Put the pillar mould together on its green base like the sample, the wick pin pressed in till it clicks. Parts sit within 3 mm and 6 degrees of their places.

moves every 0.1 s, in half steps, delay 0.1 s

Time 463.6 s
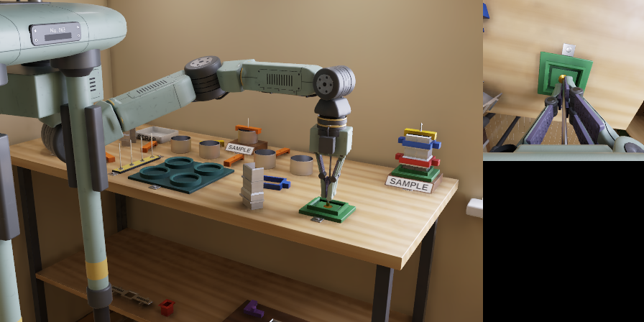C518 R550610534501600500593499463003e478556589

hold
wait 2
R500512500
R500504500
R500500500
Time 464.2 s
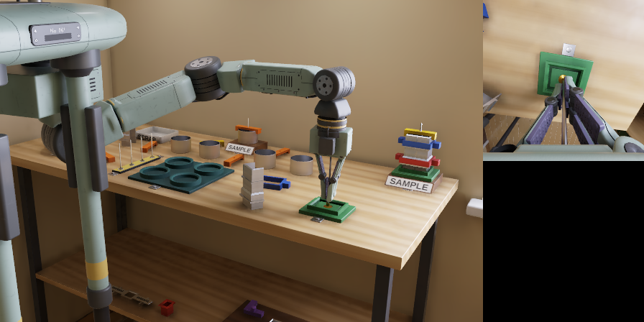C518 R550610534500600500593500463002e478556589

R500496500
hold
hold
R500500500
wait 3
R500500500500500500512
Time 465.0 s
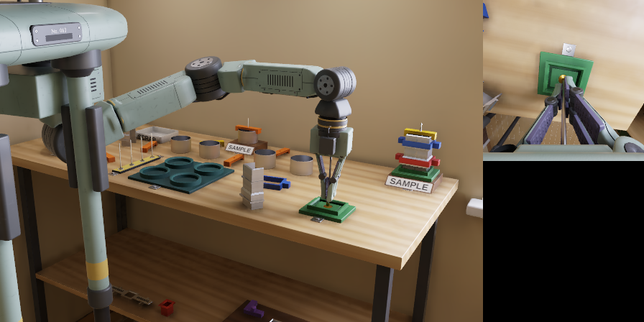C518 R550610534500600500593500463002e478556589

hold
hold
hold
hold
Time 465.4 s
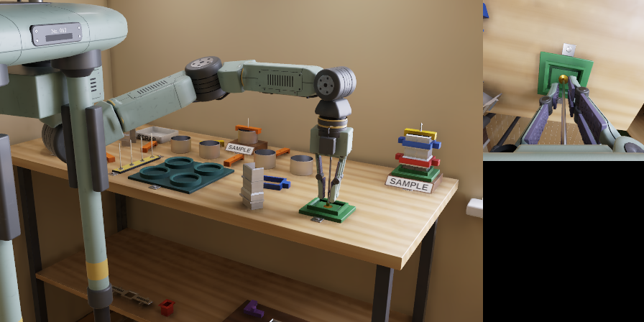C518 R550610534500600500593500463018e478556589

hold
R500494500
R500480500
R500462500
R500438500
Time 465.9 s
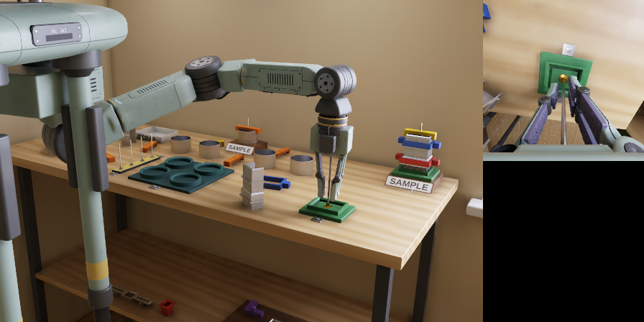C518 R550607535500600500593500463018e478554588

R499422498
R500408500
R491406502500504500540
R469422506500510500540
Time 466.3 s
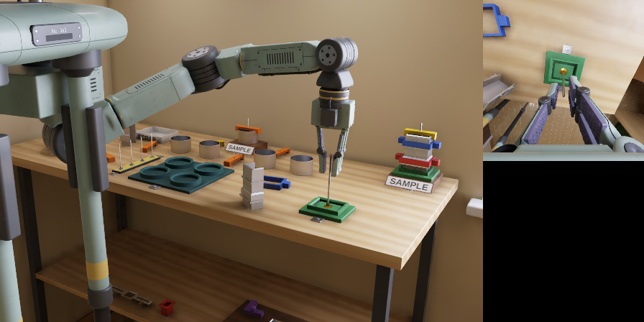C518 R550590535500600500593500463018e476546584

R443444511500522500540
R419478517501536502540
R406504520501548502537
R400516522500554500500
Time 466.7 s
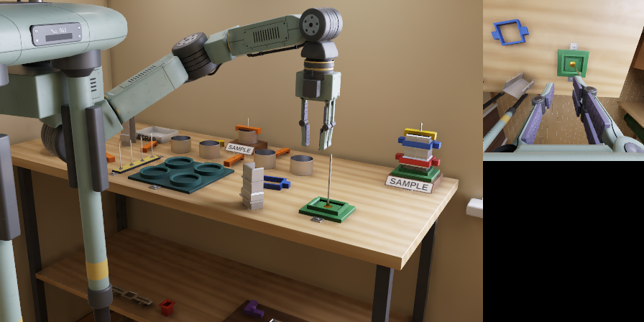C518 R536580537500600500583500445042e467541595

R400520522498556501500e451522574
R404522519500554503500
R414526516500546503500
R427530514500534503500
